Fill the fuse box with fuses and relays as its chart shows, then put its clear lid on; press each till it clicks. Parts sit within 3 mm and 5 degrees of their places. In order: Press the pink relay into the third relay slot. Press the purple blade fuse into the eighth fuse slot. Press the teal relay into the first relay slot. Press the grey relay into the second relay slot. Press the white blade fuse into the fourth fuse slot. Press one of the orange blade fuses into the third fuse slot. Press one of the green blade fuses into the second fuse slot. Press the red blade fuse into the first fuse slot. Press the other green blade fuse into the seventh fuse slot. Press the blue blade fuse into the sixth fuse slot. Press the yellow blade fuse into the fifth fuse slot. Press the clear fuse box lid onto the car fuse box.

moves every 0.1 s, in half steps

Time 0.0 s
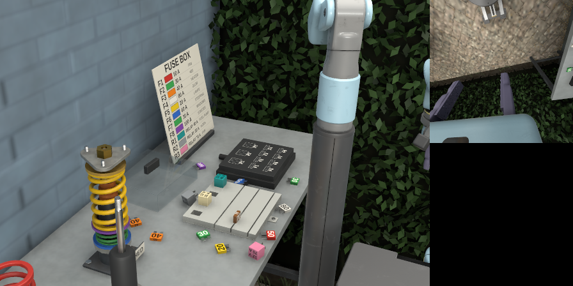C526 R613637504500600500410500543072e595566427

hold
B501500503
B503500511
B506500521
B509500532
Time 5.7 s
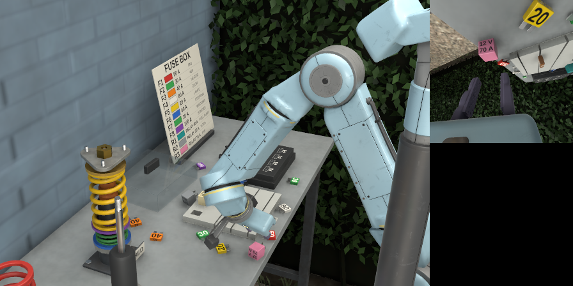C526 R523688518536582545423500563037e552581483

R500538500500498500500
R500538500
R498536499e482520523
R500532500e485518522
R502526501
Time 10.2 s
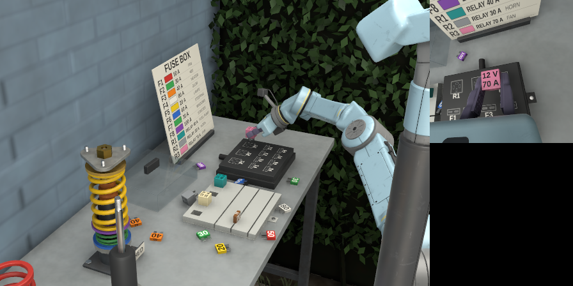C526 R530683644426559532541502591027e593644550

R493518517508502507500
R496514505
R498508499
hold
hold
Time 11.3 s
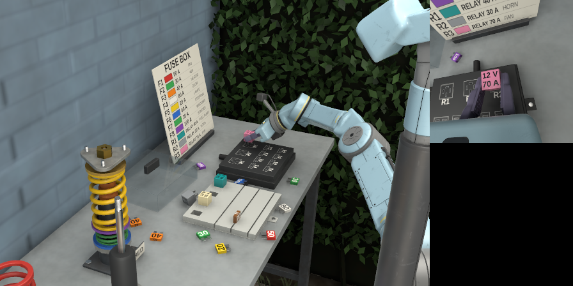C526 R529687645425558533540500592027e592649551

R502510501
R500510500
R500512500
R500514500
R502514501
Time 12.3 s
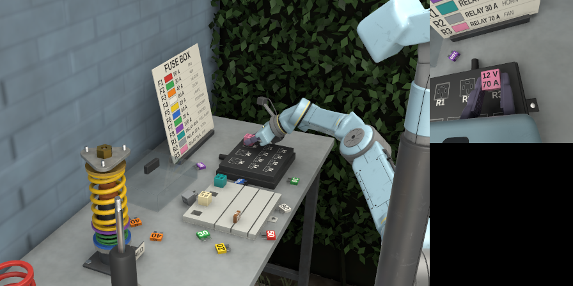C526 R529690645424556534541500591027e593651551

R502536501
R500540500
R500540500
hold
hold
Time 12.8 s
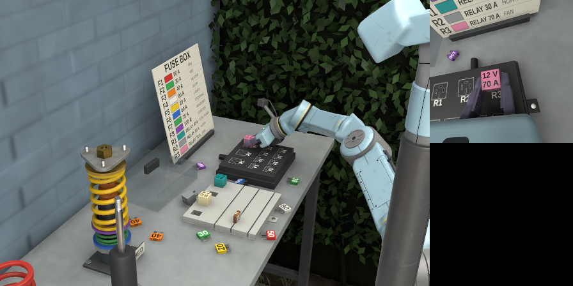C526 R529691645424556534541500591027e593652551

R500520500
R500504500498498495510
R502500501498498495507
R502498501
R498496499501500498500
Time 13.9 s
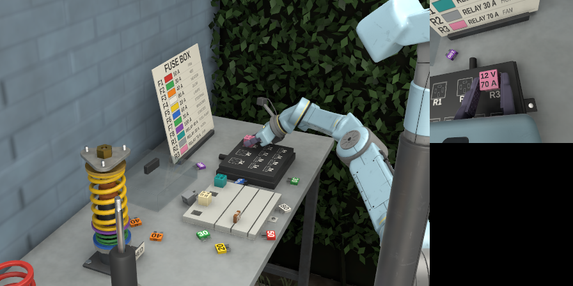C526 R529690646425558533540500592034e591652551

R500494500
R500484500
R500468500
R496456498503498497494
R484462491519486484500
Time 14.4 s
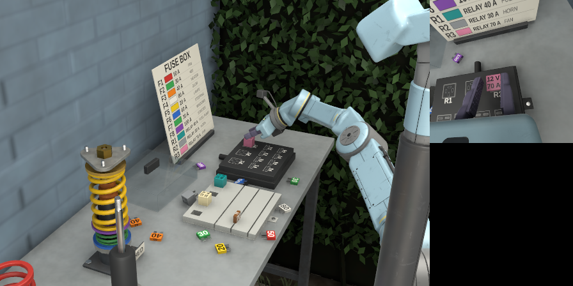C526 R528683645426559533538496592029e590649551

R468478483536472469500
R461492480544464462500
R459498479547460459500
R459502479545458458500
R458502476543456457500e473478491
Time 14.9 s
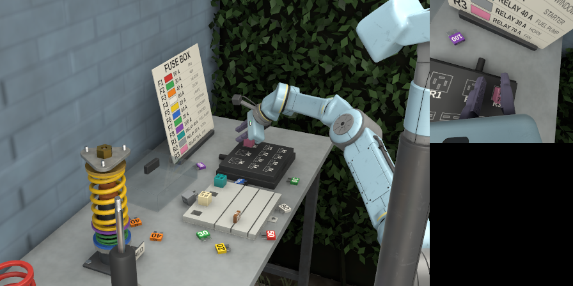C526 R518681640437569535494450587028e585639548

R460504477542454457500e469482492
R460506477540454456500e464482492
R458506476536452454500
R460506477533450455500
R459508479533448457500
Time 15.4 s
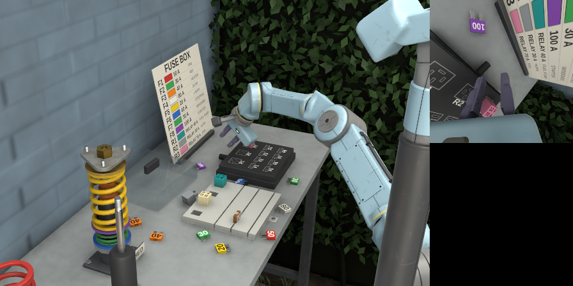C526 R506683633452580536437440548028e575635545

R461508480531448456500
R460510477529448456500
R458510476527446455500
R460512477525444456500
R460516477520444456500
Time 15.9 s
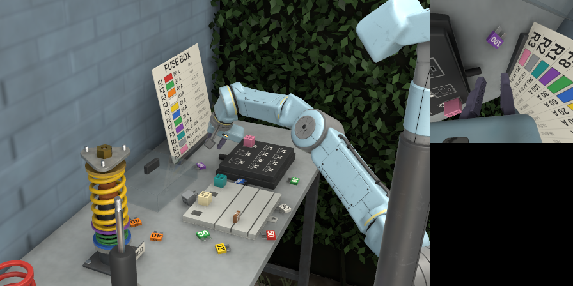C526 R496686627468587537406468492028e561636542

R460516475518444456500
R462520476517446459500
R470524483511456468500
R480528492507470477500
R489522495505484489500
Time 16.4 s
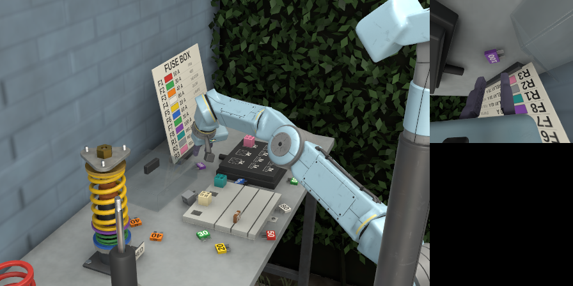C526 R487692622480591537412500453028e547644538

R498514499
hold
hold
hold
R500506500
R497512501500502500500
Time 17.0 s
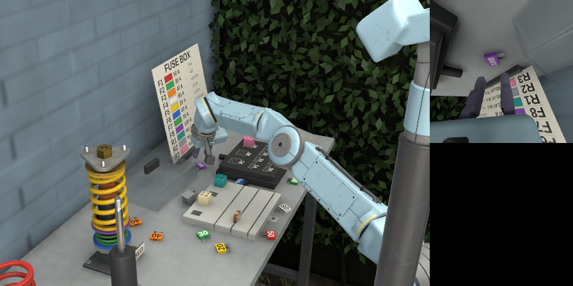C526 R488693622480591537412500452028e547645538

R497520501
R497526501500502500500
R501526503
R500522500
R500514500
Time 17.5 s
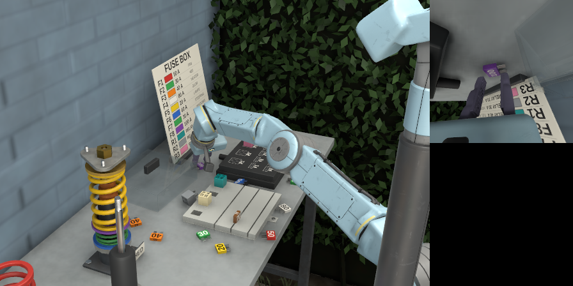C526 R487700622480591538412500453028e547648539

R500508500
R500506500
hold
hold
R500498500500500500490
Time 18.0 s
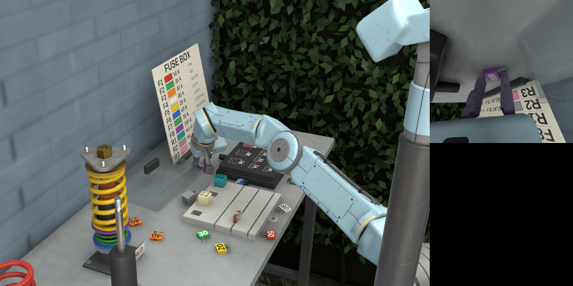C526 R487701622480591538412500453028e547649539

hold
hold
hold
hold
R500500500500500500496
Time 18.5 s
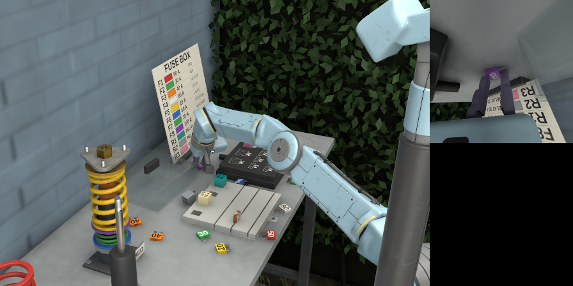C526 R487701623480591538412500453021e547648539

hold
hold
R500494500
R501486498498502499500
R503470493496506500500
R508456486492516503500
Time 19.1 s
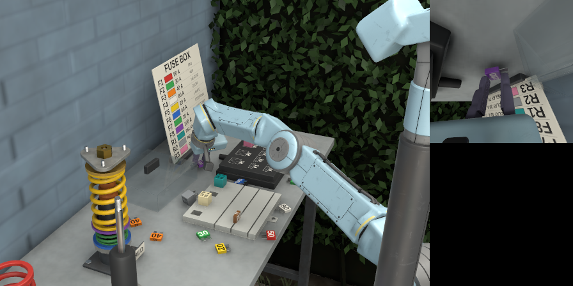C526 R487697622481591537411499455021e547647538

R517448475485536505500
R522450462478556506500
R523462455474568505500
R527472455475572503500e499470491
R525480454476574501500
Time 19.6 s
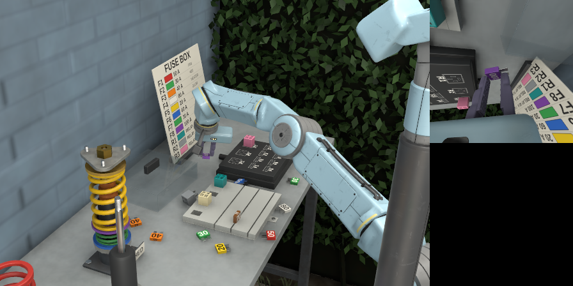C526 R493686612493596526401491506021e548635535

R529482451478574500500
R527488450482574497500
R529492451483576495500
R527496450486576492500
R529496451487576488500
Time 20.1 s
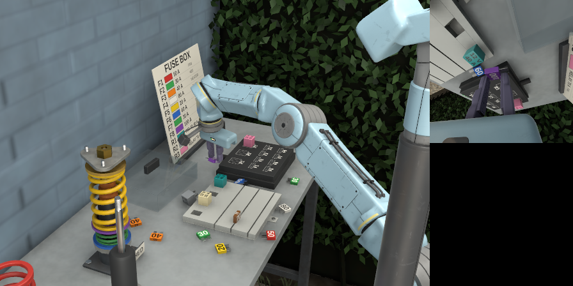C526 R501683599508599509430499571021e548626531

R529498451491576485500
R528502453493574484500e500482489
R526504452496574483500e499482491
R528508453498574480500e496484490
R527512450498574478500
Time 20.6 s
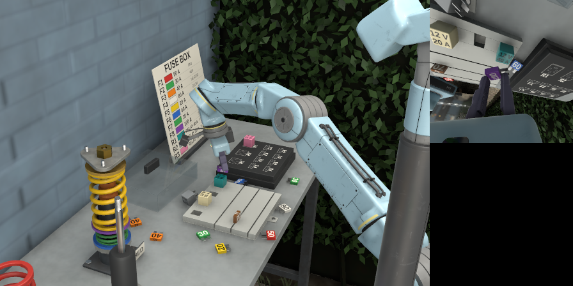C526 R508683586524597492494509599021e547620528

R526516452502572475500
R525528454504568474500
R521540459505560476500
R515542474502538484500
R507540488501516492500
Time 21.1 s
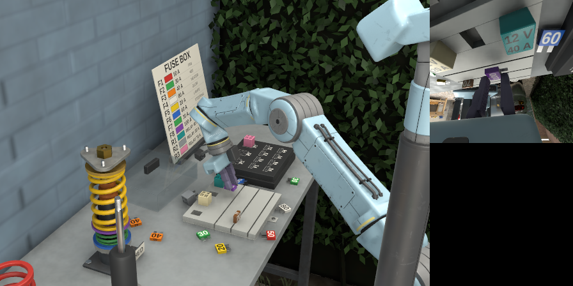C526 R515691575536591478550501587021e544619525

R503530497501506498500
R500516500
R499506502
R500504500
hold
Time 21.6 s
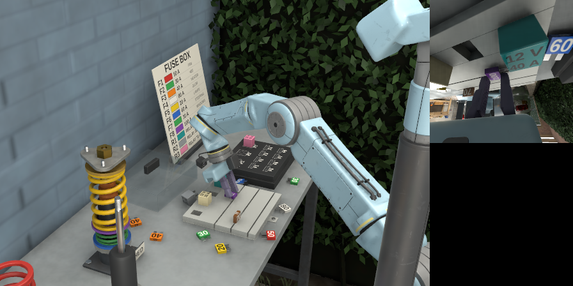C526 R515696575536591478552500585021e544621526

R500500500
hold
hold
R500500500500500500510
R500500500500500500507
R500498500
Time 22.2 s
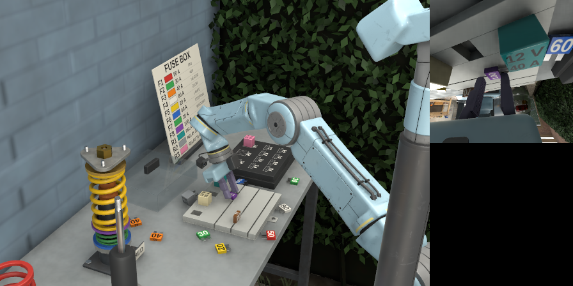C526 R515696575536591478552500585030e544621526

hold
hold
R501500503
R502498505
hold
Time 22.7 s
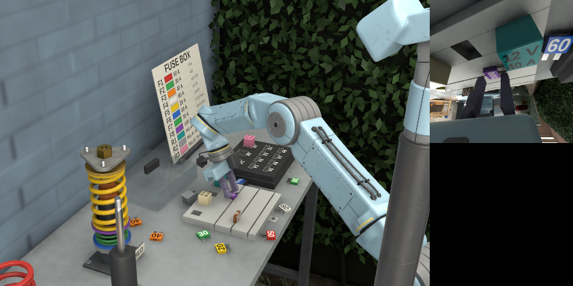C526 R515696575536591478552500585028e544621526

R501500503
hold
hold
R500494500
R500488500500498500507
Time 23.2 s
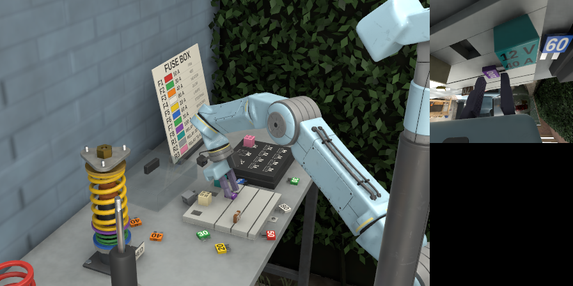C526 R515695576536591478552500585028e544621526

R500476500502494501500
R498468499501484503500
R494470500504462506500
R491482501506440507500e514458477
R490486498506430507500
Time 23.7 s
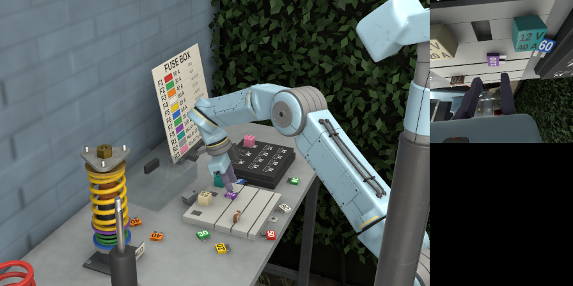C526 R514688575537593494519499598035e545614522

R491492501507428503500
R489494500507428499500
R487494499507428494500
R489496500508428490500
R489496500509430489500
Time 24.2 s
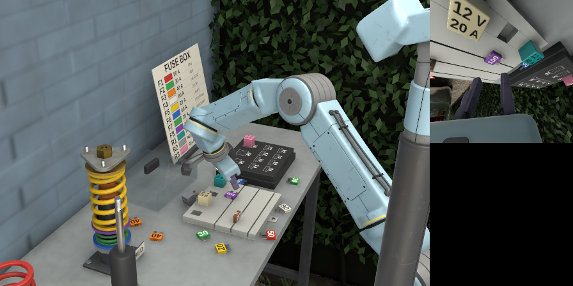C526 R511687576534590526452493587035e547604515

R489498500509432484500e504478480
R490502498508434480500e501484483
R492506499508446480500
R492510499507460483500
R496512500504478491500
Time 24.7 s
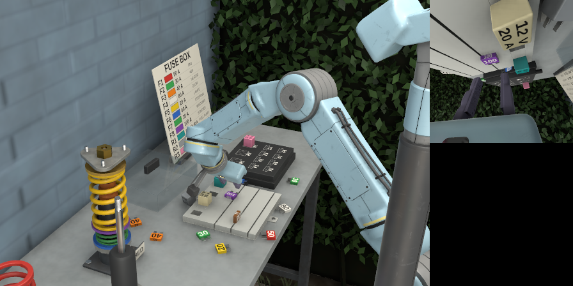C526 R509688575530582548415500553035e547600510

R500510500
R500506500
hold
hold
R502506501
R502512501
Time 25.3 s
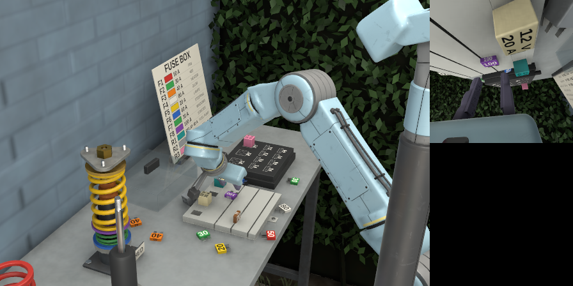C526 R509690575530582549415500552035e546600510

R502520501500502500500
R500526500
R499526502
R500520500
R500516500
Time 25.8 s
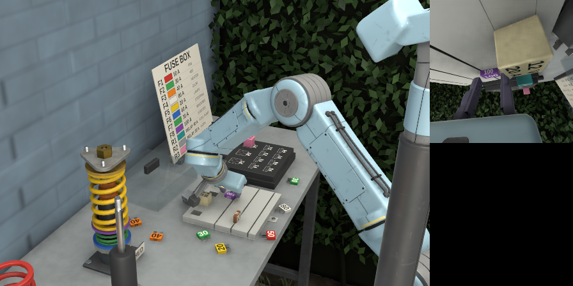C526 R509696576530582549415500553035e544603512

R500510500
R500504500
hold
hold
R500500500500500500465
hold
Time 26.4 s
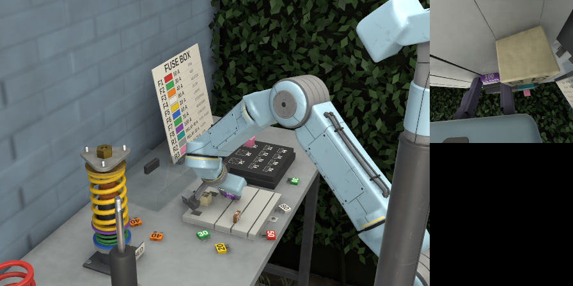C526 R509697576530582549415500553034e544604512

hold
hold
hold
hold
hold
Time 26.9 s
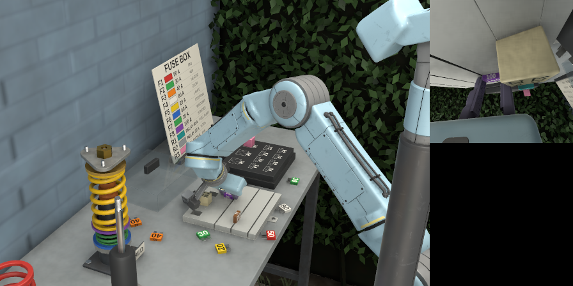C526 R509697576530582549415500553028e544604512

hold
R500494500
R501486503500502500500
R507476509500510506500
R517470518497522514500
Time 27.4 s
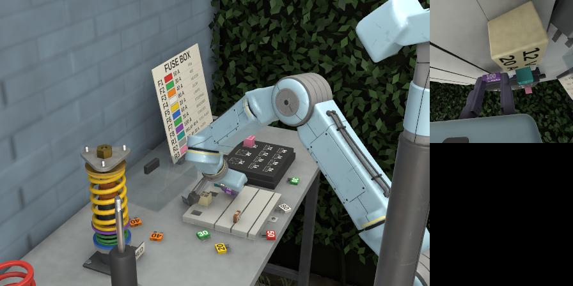C526 R510693577530583547418497558028e545603512

R529470529491538522500
R539474542484550528500
R545480549478556532500
R546484551474556537500e569522559
R545488553473552541500
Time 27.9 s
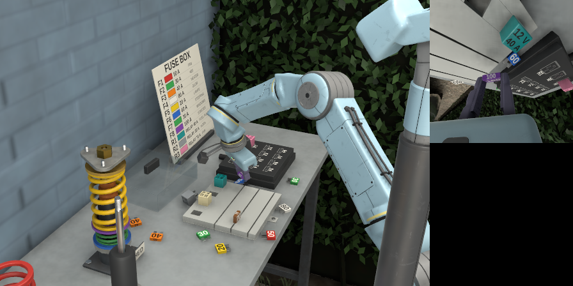C526 R521687589519597516457493590028e558605523

R546490556471548544500
R544490555474542548500
R545490559477540551500
R547488565482538555500
R547490569487536557500
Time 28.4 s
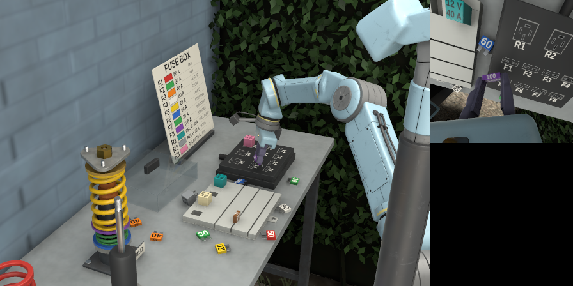C526 R533684606473596495496504600028e581615537

R550490572497534559500
R551492575504534558500e606542522
R554490578512534555500e606544515
R556492579518534551500
R554494574521534543500
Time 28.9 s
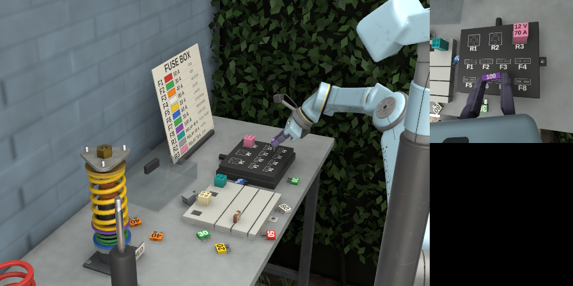C526 R548681627431570517526502597028e608626543

R547500565519532534500
R533508546512524522500
R519518527505514513500
R506520511502506505500
R501514503
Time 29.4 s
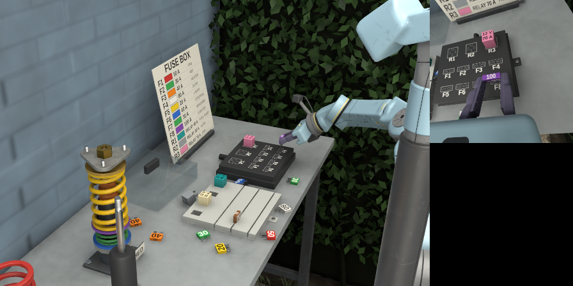C526 R554684636425557533540500592028e618635544

R498508499
hold
hold
hold
R498504499
R497508501
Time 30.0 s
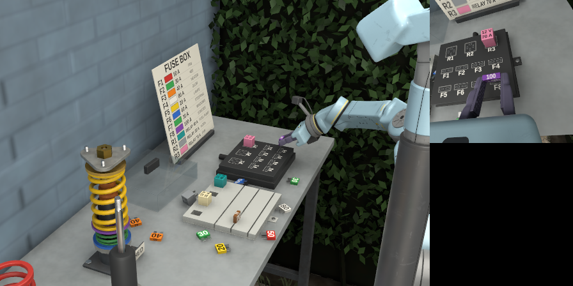C526 R554686636425557533540500592028e618635544

R497510501
R500510500
R500510500
R500512500
R500512500
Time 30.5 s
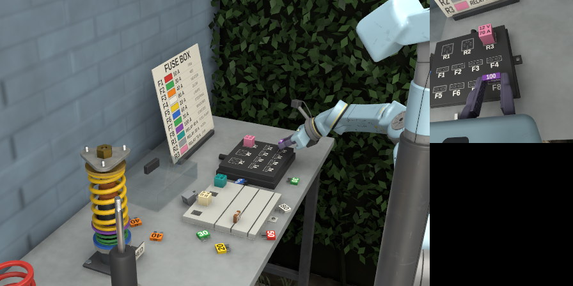C526 R554688636425557533540500592028e618637545

R500512500
R500514500
R500518500499500497500
hold
hold
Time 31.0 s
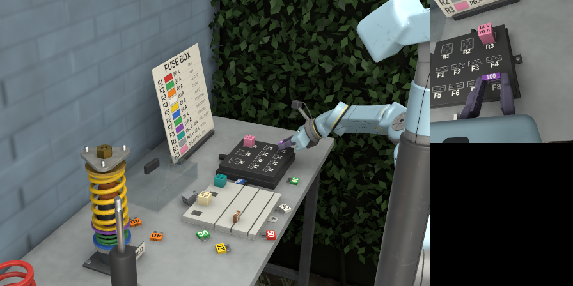C526 R554689636424556533540500592028e619638545

R499522502
R500526500
R500528500
R499532502
R499538502
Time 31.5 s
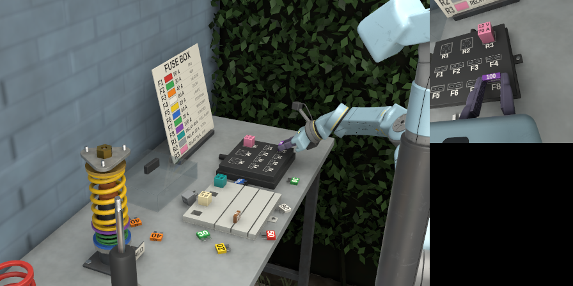C526 R554690636424555533540501592028e619639545

R499542502
R499548502
R499552502
hold
R497546501
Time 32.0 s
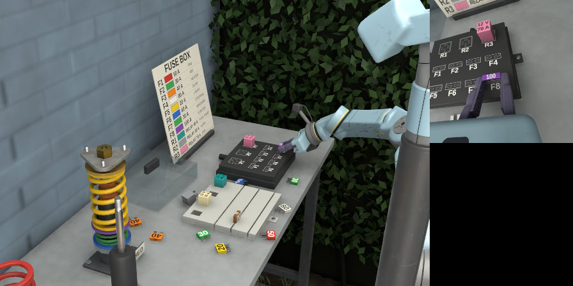C526 R554691636423555533540501592028e620640546

hold
R499544502
R499540502
R499522502
R499504502497500492510
R499500502498500495507
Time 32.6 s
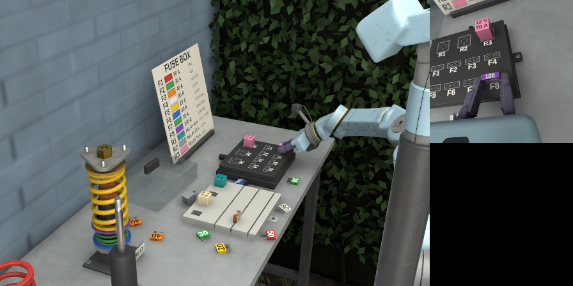C526 R554692636424557532540501592036e619639545

hold
hold
R500500500501500498500
R502500501
R501500503
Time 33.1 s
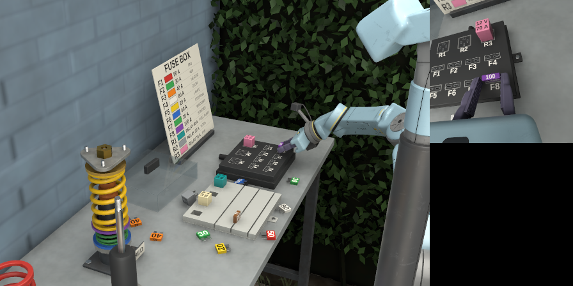C526 R554691636425557533540500592035e618638545

hold
hold
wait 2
Re491494501
R502502501e480486501
Re478484502
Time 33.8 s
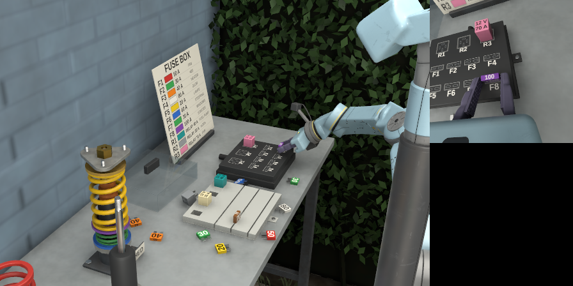C526 R554691636425557533540500592035e616637546

Re477482499
Re474484500
Re474486500
Re474486500
R500502500e471488501
